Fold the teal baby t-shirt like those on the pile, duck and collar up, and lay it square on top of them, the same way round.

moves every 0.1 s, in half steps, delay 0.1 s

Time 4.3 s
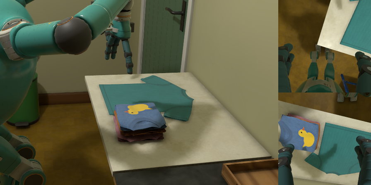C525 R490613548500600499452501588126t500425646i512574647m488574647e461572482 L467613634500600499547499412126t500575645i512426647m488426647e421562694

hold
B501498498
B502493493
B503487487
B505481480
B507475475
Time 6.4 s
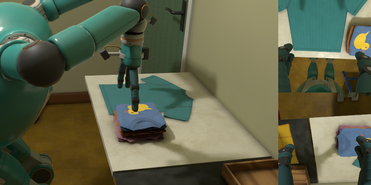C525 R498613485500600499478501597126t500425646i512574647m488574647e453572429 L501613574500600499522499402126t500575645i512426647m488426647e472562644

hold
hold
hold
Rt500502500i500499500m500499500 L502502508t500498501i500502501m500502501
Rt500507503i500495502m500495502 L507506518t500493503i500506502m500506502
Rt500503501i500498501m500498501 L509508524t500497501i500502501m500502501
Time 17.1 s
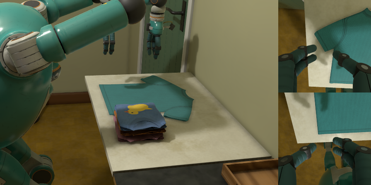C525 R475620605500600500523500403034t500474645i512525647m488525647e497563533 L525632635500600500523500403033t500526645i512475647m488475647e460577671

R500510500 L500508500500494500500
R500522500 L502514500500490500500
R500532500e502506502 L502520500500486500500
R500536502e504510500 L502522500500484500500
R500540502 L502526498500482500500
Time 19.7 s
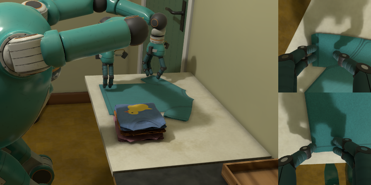C525 R475656605500600499523499403034t500474645i512525647m488525647e501582537 L527656634499600500570500429033t500526645i512475647m488475647e462587671

R500508500498500498500 L500508500502500500500
L500506500
hold
hold
R500502500 L500502500
R500504500 L500504500
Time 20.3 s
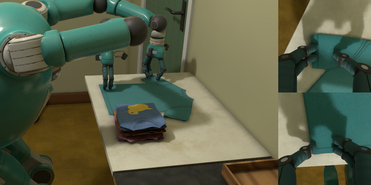C525 R475657605501600497523497403034t500474645i512525647m488525647e500582538 L527658634500600501570501429033t500526645i512475647m488475647e462588671

R500506500 L500506500
R500506500 L500506500
R500508500 L500506500
R500508500 L500508500
R500508500
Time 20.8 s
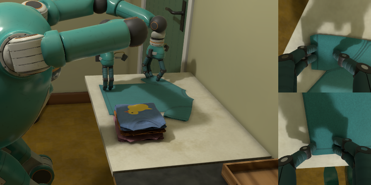C525 R475659605501600497523497403034t500474645i512525647m488525647e500583538 L527659634500600501570501429033t500526645i512475647m488475647e463589671

hold
L500508502t500501500
R500506500 Lt500501501
hold
Rt500499501 Lt500501501
hold
Lt500502500
Ri500500499
hold
Rt500503499i500498499m500498499 Lt500498500i500502500m500502500
Rt500506498i500495499m500495499 Lt500493499i500505499m500505499
Rt500510497i500493499m500493498 Lt500488497i500509498m500509498
Rt500510497i500492498m500493498 Lt500489497i500509498m500509498
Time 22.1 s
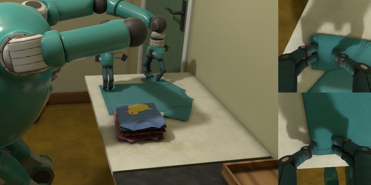C525 R475659605501600497523497403028t500478645i512523645m488523646e500583539 L527659634500600501570501429027t500522645i512478646m488478646e463589671

Rt500506498i500495499m500495499 Lt500494498i500505499m500505499
R500506500t500501500i500498500m500498500 Lt500499500i500502500m500502500
Rt500498501i500500501m500500501 L500506500t500502502i500499501m500499501
Rt500497502i500501502m500501502 Lt500503502
Rt500497502i500502502m500502502 Lt500503502m500498502
R500506500 L500508500i500498501
Rt500498501 Lt500503501
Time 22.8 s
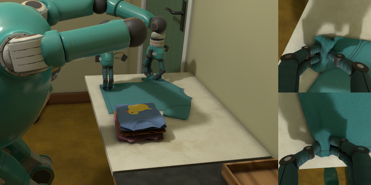C525 R475659606501600497523497403019t500482644i512518645m488518645e500583539 L527659634500600501570501429015t500515644i512484645m488484645e463589671

Rt500497501i500503501m500503501 Lt500505501i500497501m500497501
Rt500496501i500504501m500504501 L498508500t500507501i500495501m500495501
Rt500495501 Lt500507501
R502506498t500495501i500505501m500505501 Lt500506502i500495502m500494502
Rt500495501 Lt500506502i500495502m500494502
Rt500497501i500503502m500503502 Lt500501501i500499501m500499501
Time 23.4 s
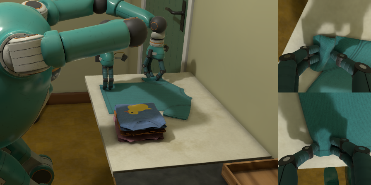C525 R475659605501600498524497403024t500479645i512520646m488520645e500583539 L527659634500600501570501429023t500521644i512480646m488481646e463589671

Rt500501500i500500501m500500501 L500508502t500496499i500503499m500503499
Rt500506499i500496500m500496500 Lt500493498i500505499m500506499
Rt500511497i500493498m500493498
R500506500t500515495i500490497m500490497 Lt500492497i500507498m500507498
Rt500510497 Lt500494499i500506499
Ri500494499m500495499 Lt500493499i500506499m500506499
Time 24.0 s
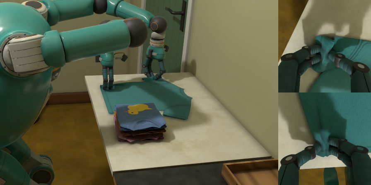C525 R475659605501600497523497403009t500488642i512514644m488514644e500584539 L527659634500600501570501429011t500514642i512485645m488486645e463589671

R500504500t500500501i500498501m500498501 Lt500496500
Rt500498501i500500501m500501501 L498506500t500499501i500501501m500502501
R500506500t500497502i500501502m500502502 Lt500502501m500500501
Rt500497502i500502502 L500508500t500503502i500498502m500499502
Rt500497502m500503502 Lm500498502
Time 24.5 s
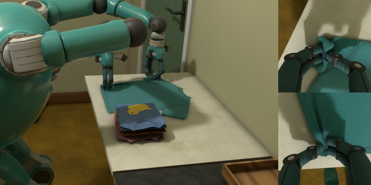C525 R475659605501600498523497403005t500489643i512511644m488511644e500584539 L527659634500600501570501429002t500510642i512491644m488491644e463589671

Ri500503501 Lt500503502
R502506500t500497501i500504501m500504501 Lt500504502i500496502m500496502
Rt500495502i500505502m500505502 L498508500t500506502i500495502m500494502
Lt500506502i500494502m500493502
Rt500495502i500505502m500505502 Lt500507502i500494502m500493502
Rt500494501i500505502m500505502 L500508502t500506502i500494502m500493502
R500506498t500497501i500503502m500503502 Lm500495502
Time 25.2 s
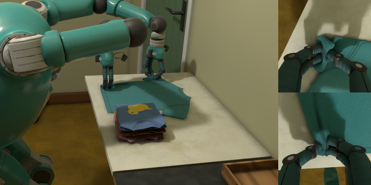C525 R475659606501600498524498403009t500486645i512512645m488513645e500584539 L527659634500600501570500429009t500514644i512488646m488488646e463589671

L498508502t500503501i500497501m500497501
Rt500502500i500501501m500501501 Lt500498500i500502500m500502500
R502506500t500506498i500498499m500498499 Lt500494498i500505499m500505499
Rt500509497i500495498m500495498 Lt500491497i500507498m500507498
Rt500506498i500497499m500497499
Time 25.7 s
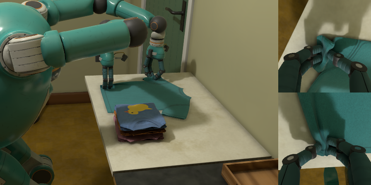C525 R475659605501600497523497403008t500488644i512512645m488512645e500583539 L527659634500600501570501429007t500512644i512489645m488489645e463589671

R500504500t500506498i500495499m500495499 L500506500t500494498i500505498m500505498
R500504500t500506498i500495499m500495499 Lt500497499i500503499m500503499
Rt500505498m500496499 L500506500t500498500i500501500m500502500
R500506500t500502499i500498500m500498500 Lt500500501m500501501
Rt500501500i500499500m500500501 L500508500i500500501m500500501
Rt500499501i500501501m500501501 Lt500501501
Rt500502499i500498500m500498500 Lt500499500i500502500m500502500
Rt500505498i500497499m500497499
Rt500509496i500493498m500493498 L500508502t500495498i500504499m500504499
Rt500512494i500490496m500491496 Lt500491496i500507497m500507497
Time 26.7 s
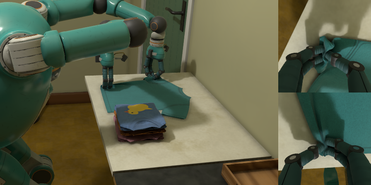C525 R475659605501600497523497403000t500492643i512508644m488508644e500584539 L527659634500600501570501429000t500509643i512492645m488492645e463589671

Rt500518490i500485494m500486494 L500506500t500485492i500512495m500513495
Rt500520488i500484493m500485493 Lt500480488i500516492m500516492
Rm500485493 L500508500m500516492
Rt500520488 Lm500516492
Li500515493
hold
hold
R500506500
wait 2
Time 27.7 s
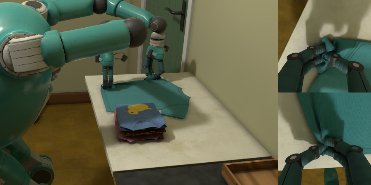C525 R475659605501600498523497403000t500493643i512507644m488506644e500584539 L527659634500600501570501429000t500507642i512494644m488493644e463589671

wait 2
R502504500502500502500 L500498500500506500500
R502500500504498504500 L500486498502512502500
R502496498506498504500 L502478496502514502500
R500496498506500504500 L502476494504514502500
R500494498506500502500 L502478492504514502500
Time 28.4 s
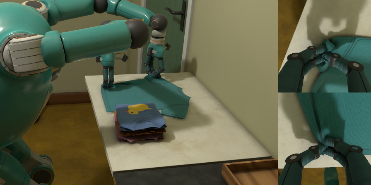C525 R476659605499600501524501403000t500493643i512507644m488506644e501584537 L527656634499600502564502423000t500507642i512494644m488493644e463588670

R500492496508500502500 L504478490504514502500
R502492496508500502500 L503478488504514502500
R502494496506500502500 L503480486504514502500
R500494496506500502500 L503480484504514502500
R500494496508500502500 L503482482504514502500
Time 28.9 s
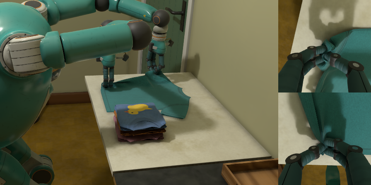C525 R476657604498600507524508403000t500493643i512507644m488506644e503584532 L528650631498600507553507415000t500507642i512495644m488494644e465585667

R502494496508500502500 L505482480504514502500
R502496494506500502500 L505484480504514502500
R502496494506500504500 L505486478504514504500
R502494494506500504500 L505486478504514504500
R502494494508500502500 L507488476504514502500
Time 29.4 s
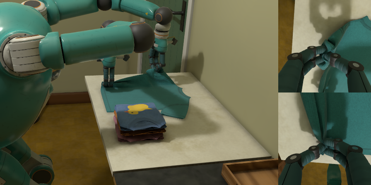C525 R476655603495599514524515404000t500493643i512507644m488506644e505584527 L529646625497599511541511409000t500507642i512495644m488494644e469583662

R502496494508500502500 L507490476504514502500
R500498494506500502500 L505492474504514504500
R502498494506500502500 L507492474504514504500
R502498492506500502500 L507494474502514504500
R502498492508500502500 L507496474502514504500
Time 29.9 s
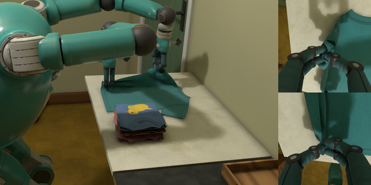C525 R476654602494598521524522405000t500493643i512507644m488506644e507584521 L530643618496599516528516405000t500507642i512495644m488494644e473581655

R500498494508500502500 L507498474504514504500
R502498494506500502500 L505500474504512502500
L503500484502508502500
hold
L500500502500500500500
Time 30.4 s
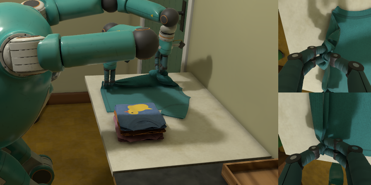C525 R476654600493596526523527406000t500493643i512507644m488506644e508585516 L532642612495598519517519403000t500507642i512495644m488494644e476581649

R500500500
hold
hold
hold
R502496496504502500500 L503498488502506502500
R502494492508502502500 L505496476502512502500
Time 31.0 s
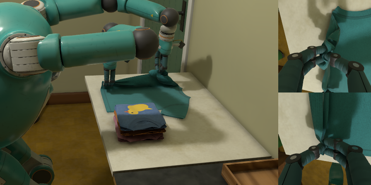C525 R476654600493596526523527407000t500493643i512507644m488506644e508585516 L532642612495598519517519403000t500507642i512495644m488494644e476581649

R502496492508500502500 L507500470504514502500t500481489
R502500494508500502500 L507504474504514504500
R502502494508500502500 L505508478504514506500
R502502494506500502500 L505510478504512504500
R502502494506500502500 L505512478502512504500
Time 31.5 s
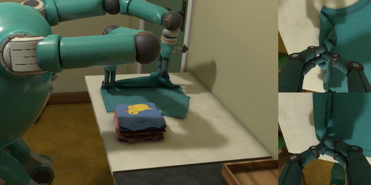C525 R477653598492594533522534409000t500493643i512507644m488506644e509587510 L533643605494597523504523403000t500506642i512495644m488494644e479582641

R500504494508500502500 L505512478502514504500
R500504494508500502500 L505514480504514504500
R502504496506500502500 L505516482504514506500
R502504496506500502500 L503518484502514506500
R502504496508500502500 L503520486502514504500
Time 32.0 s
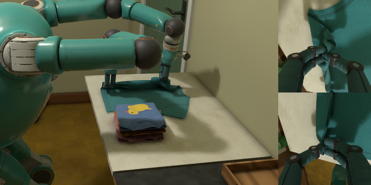C525 R477654597490591539521541411000t500493643i512507644m488506644e509589505 L534647600493596527490526404000t500506642i512495644m488494644e481584633

R502506496508500502500 L503518488504514504500
R500506496506500502500 L503520488504514506500t500481489
R500506498506500502500 L504520492502512506500
R502506498506500502500 L502522494502512506500
R500506498508500502500 L500522496504514504500
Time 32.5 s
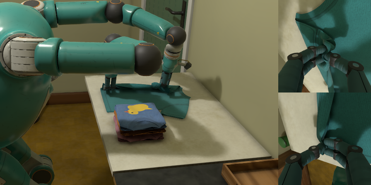C525 R477655596489588546521547414000t500493643i512507644m488506643e509592501 L535652597492595531477528407000t500506642i512495644m488494644e483588628

R500506498508500502500 L500520496504512504500
L500512498502508504500
hold
hold
hold
hold
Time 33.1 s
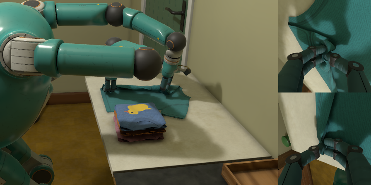C525 R477656596488586549520551416000t500493643i512507644m488506643e509594498 L535656596492594534469530410000t500506642i512495644m488494644e483590625

L504502504498500498500
R500500498498500500500 L508504508496498498500
R500502498 L506502508494498498500
R502502498 L504502504494500498500
R502504494492500498500t500514493i500489496m500491497 L500502498492500498500t500487493i500510495m500511495
R502504492484500497500t500501499i500501500m500502501e501478520 L498502492488500497500t500500499i500498500m500499500
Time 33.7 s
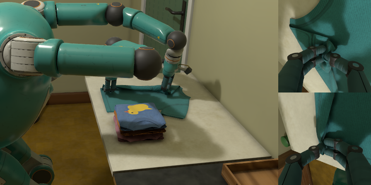C525 R477656596488587548520550416000t500493643i512507644m488506643e509594498 L536656597493595530470526408000t500506642i512495644m488494644e483590627

R500502494478500495500t500492502i500508502m500509503e500470536 L496502492484500497500t500509503i500491502m500492502
R500500494474500493500t500490502i500509502m500510502 L496500494482500497500t500511503i500490502m500491502
R502500494470500491500t500486503i500512502m500513502 L496500492480500495500t500514503i500488502m500487502
R502498494466500492500t500493501i500506501m500506501 L496498492478500493500t500507501i500493501m500494501
R500498494464500492500t500493500i500507500m500507500 L496500492478500493500t500506500i500493500m500493500
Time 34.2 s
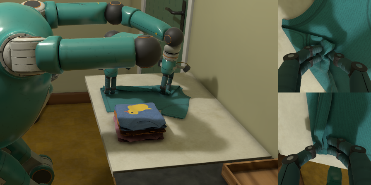C525 R478657593493596528522529407015t500483645i512515646m488515646e509587508 L535657595496599515470513405015t500517645i512485646m488485646e481591635

R500496494464500492500t500497500i500504500m500504500 L496500490478500495500i500496500
R502496494466500492500t500495500i500505500m500505500 L496500490480500495500t500505500i500495500m500495500
R502496494470500491500i500504500m500504500 L496498490482500495500i500496500m500496500
R500496494478500495500t500497500m500503500 L496498492486500497500t500503500e491500522
R502498494486500497500i500502500m500502500 L498498492492500498500i500498500e494496510
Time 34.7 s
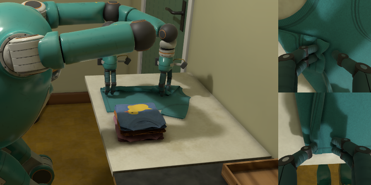C525 R478656591501600496523496403030t500476645i512523647m488523647e505581525 L534657592501600495471496404031t500525645i512477646m488477647e478593645

R502500494 L498500490496500500500
R502500494 L498500490
R502502492 L498502490
R504500490 L497500488
R503500488 L495500486
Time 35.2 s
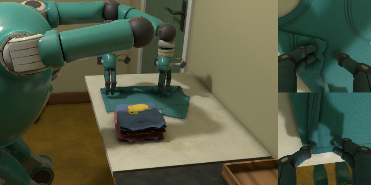C525 R479656589502599490523490403034t500474645i512525647m488525647e504580527 L534656590502600491471492405034t500526645i512475646m488475646e478592646

R501500488 L495500486
R501500488 L497500486
R503500488 L497500486
R503500488 L495500486
R503500488 L495500486
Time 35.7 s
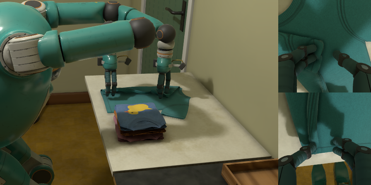C525 R480656585502599490523490403034t500474645i512525647m488525647e505580524 L532656586502600491471492405034t500526645i512475646m488475646e479592644

R503500488 L495500486
R503500486 L495500486
R503500486 L497500486
R503500488 L497500488
R503498488e501488488 L498496490
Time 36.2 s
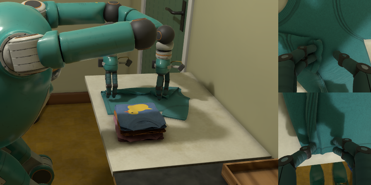C525 R480656582502599490523490403034t500474645i512525647m488525647e506579520 L531656582502600491471492405034t500526645i512475646m488475646e479592642

R501494488e501488488 L498494490502498500500
R502488490502500500500 L497488488502496500500
R503484488504500502500 L497484488502494502500
R503480488506500502500 L500480490504492502500
R503476488506500502500 L500476490506492502500
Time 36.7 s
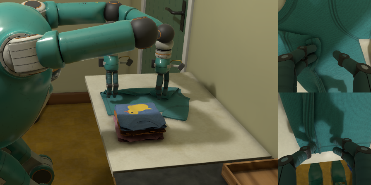C525 R481654578502600492523491403034t500474645i512525647m488525647e507577516 L530654579502600492473493404034t500526645i512475646m488475646e480591640

R503472488506500502500 L500472490506490502500
R503470486506500502500 L500470490506488502500
R503470486508498502500 L502470490506488502500
R503472488506500502500 L500472492504490502500
R502482494504500502500 L500482494502494502500
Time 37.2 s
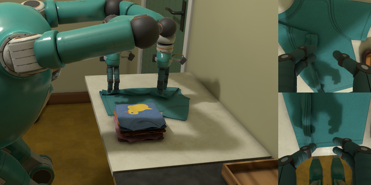C525 R482646575501600498524498403034t500474645i512525647m488525647e507574507 L530646576501600498483498401034t500526645i512475646m488475646e481586635

hold
hold
hold
R501504516498500500500t500502500i500498500m500498500 L501504514500502500500t500498500i500501500m500501500
R504508532496500498500t500508498i500494499m500494499 L501508528500506500500t500492498i500506499m500506499
